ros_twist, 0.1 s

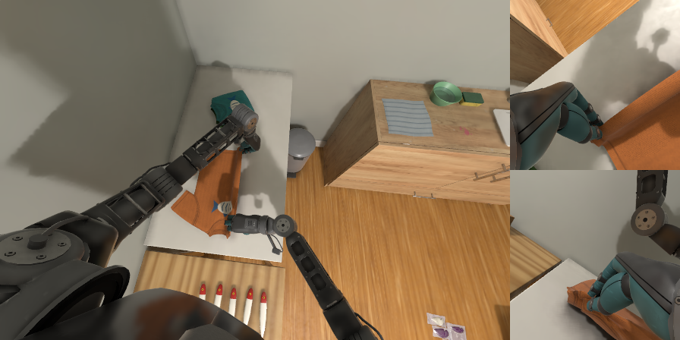R 218 136 58, -21 50 -84, -32 78 54, 1, tips 14 37 125, 20 52 126, 4 53 126, -13 50 123. L 528 260 59, -21 50 -84, -32 78 54, 0, tips 13 -40 125, 22 -51 126, 2 -51 126, -12 -47 122. Base. Camera 209 26 834, 32 17 -93, 47 -88 0

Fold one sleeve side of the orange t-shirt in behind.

right_twist: {linear: {x: 0.006, y: -0.008, z: -0.011}, angular: {x: 0.00, y: 0.00, z: 0.00}}
right_gripper: {position: 0.000}
right_thumb: {thumb_x: 0.000, thumb_y: 0.000, thumb_z: 0.000}
right_index: {index_x: 0.000, index_y: 0.000, index_z: 0.000}
right_middle: {middle_x: 0.000, middle_y: 0.000, middle_z: 0.000}
right_ring: {ring_x: 0.000, ring_y: 0.000, ring_z: 0.000}
left_twist: {linear: {x: 0.004, y: -0.009, z: -0.010}, angular: {x: 0.04, y: 0.02, z: 0.00}}
left_gripper: {position: 0.000}
left_thumb: {thumb_x: 0.000, thumb_y: 0.000, thumb_z: 0.000}
left_index: {index_x: 0.000, index_y: 0.000, index_z: 0.000}
left_middle: {middle_x: 0.000, middle_y: 0.000, middle_z: 0.000}
left_ring: {ring_x: 0.000, ring_y: 0.000, ring_z: 0.000}
cmd_vel: {linear: {x: 0.000, y: 0.000}, angular: {z: 0.00}}
